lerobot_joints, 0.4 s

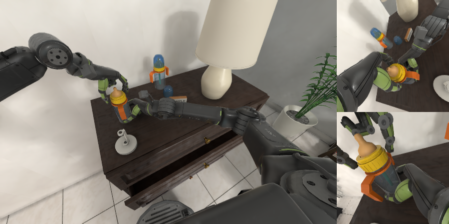R joints 57 33 -72 103 -141 34 -83, 524 52 24, -2 84 -54, 100 1 -1, 52, tips 15 12 124, 24 78 125, 6 81 125, -10 43 55, -22 42 51. L joints 96 35 -82 94 91 -65 7, 525 54 143, 1 1 -100, -59 81 0, 65, tips 15 -7 124, 23 -87 125, 7 -87 125, -10 -39 64, -21 -39 59. Torso joints 410. Base. Camera 99 -23 458, 65 -21 -73, -30 -95 0
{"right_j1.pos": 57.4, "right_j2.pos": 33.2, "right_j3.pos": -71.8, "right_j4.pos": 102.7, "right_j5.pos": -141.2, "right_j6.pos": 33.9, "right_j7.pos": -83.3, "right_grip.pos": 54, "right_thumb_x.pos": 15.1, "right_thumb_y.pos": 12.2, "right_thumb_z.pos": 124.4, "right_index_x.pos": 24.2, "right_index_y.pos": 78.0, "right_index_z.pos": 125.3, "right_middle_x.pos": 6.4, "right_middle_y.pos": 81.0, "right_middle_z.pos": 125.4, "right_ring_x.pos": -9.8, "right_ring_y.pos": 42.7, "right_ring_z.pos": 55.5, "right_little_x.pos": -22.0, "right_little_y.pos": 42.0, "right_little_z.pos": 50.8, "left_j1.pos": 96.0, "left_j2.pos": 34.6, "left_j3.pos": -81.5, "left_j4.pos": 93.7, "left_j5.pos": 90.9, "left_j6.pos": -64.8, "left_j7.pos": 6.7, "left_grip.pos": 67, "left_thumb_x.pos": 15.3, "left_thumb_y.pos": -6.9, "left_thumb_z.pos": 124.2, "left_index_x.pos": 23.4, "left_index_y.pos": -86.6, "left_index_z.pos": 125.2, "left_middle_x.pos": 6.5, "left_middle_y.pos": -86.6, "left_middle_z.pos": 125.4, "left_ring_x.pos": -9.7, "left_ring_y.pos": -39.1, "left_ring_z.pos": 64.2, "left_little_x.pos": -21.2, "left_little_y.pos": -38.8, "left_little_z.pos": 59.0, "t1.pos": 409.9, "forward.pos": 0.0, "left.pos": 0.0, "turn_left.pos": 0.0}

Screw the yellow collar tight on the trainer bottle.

{"right_j1.pos": 57.6, "right_j2.pos": 33.2, "right_j3.pos": -71.8, "right_j4.pos": 102.7, "right_j5.pos": -141.1, "right_j6.pos": 34.0, "right_j7.pos": -83.3, "right_grip.pos": 39, "right_thumb_x.pos": 18.5, "right_thumb_y.pos": 55.2, "right_thumb_z.pos": 111.5, "right_index_x.pos": 21.8, "right_index_y.pos": 54.9, "right_index_z.pos": 120.1, "right_middle_x.pos": 5.7, "right_middle_y.pos": 58.0, "right_middle_z.pos": 119.1, "right_ring_x.pos": -9.9, "right_ring_y.pos": 42.9, "right_ring_z.pos": 55.1, "right_little_x.pos": -21.7, "right_little_y.pos": 42.1, "right_little_z.pos": 51.0, "left_j1.pos": 100.6, "left_j2.pos": 28.9, "left_j3.pos": -86.2, "left_j4.pos": 102.2, "left_j5.pos": 67.0, "left_j6.pos": -81.5, "left_j7.pos": 66.4, "left_grip.pos": 67, "left_thumb_x.pos": 15.4, "left_thumb_y.pos": -7.5, "left_thumb_z.pos": 124.2, "left_index_x.pos": 23.4, "left_index_y.pos": -86.8, "left_index_z.pos": 125.3, "left_middle_x.pos": 6.6, "left_middle_y.pos": -87.0, "left_middle_z.pos": 125.4, "left_ring_x.pos": -9.7, "left_ring_y.pos": -40.1, "left_ring_z.pos": 65.2, "left_little_x.pos": -21.5, "left_little_y.pos": -38.8, "left_little_z.pos": 58.8, "t1.pos": 408.7, "forward.pos": -0.2, "left.pos": -0.1, "turn_left.pos": 0.0}
